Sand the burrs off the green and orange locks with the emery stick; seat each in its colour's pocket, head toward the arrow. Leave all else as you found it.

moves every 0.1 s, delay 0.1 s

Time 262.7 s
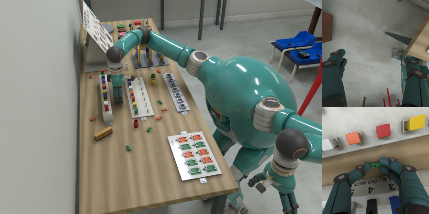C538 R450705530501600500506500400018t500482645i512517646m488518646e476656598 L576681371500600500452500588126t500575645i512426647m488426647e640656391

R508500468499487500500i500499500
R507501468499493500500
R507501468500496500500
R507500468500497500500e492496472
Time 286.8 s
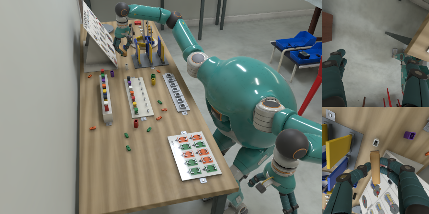C538 R448684617493599509419500442014t500485645i512515646m488515646e518649632 L576681371500600500452500588126t500575645i512426647m488426647e640656391

R487509563e498502500
R486512562e491504499
R486514559e485506497
R488514549e483507496
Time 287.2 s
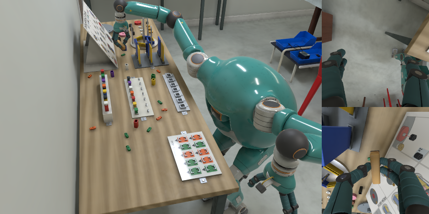C538 R442689647493599509417499445014t500485645i512515646m488515646e517649631 L576681371500600500452500588126t500575645i512426647m488426647e640656391

R491513536
R494508520
hold
hold
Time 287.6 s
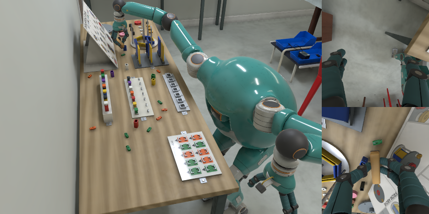C538 R439692657493599509417499445014t500485645i512515646m488515646e512651630 L576681371500600500452500588126t500575645i512426647m488426647e640656391

R500500499501500500500
hold
R500501499
R502507497501503499500
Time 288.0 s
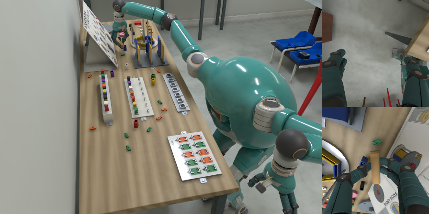C538 R439692657493599510417499445014t500485645i512515646m488515646e512651630 L576681371500600500452500588126t500575645i512426647m488426647e640656391

R504514494501506499500
R505518492501507499500
R504518492501507499500
R502511495500505499500
